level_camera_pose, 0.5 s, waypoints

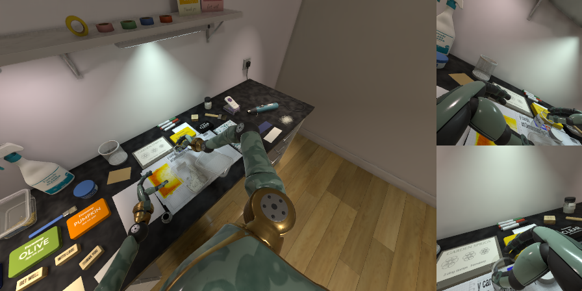R -199 558 465, -80 60 -9, -11 0 99, 33, tips 13 15 104, 17 61 105, 3 61 105. L -248 543 283, 46 23 86, 88 0 -47, 74, tips 13 4 105, 18 -83 105, 3 -82 105. Camera 1387, 0 76 64, 100 0 0
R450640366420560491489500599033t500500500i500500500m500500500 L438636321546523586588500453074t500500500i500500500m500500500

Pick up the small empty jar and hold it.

R450630365420560491489500599018t500507499i500495499m500497499
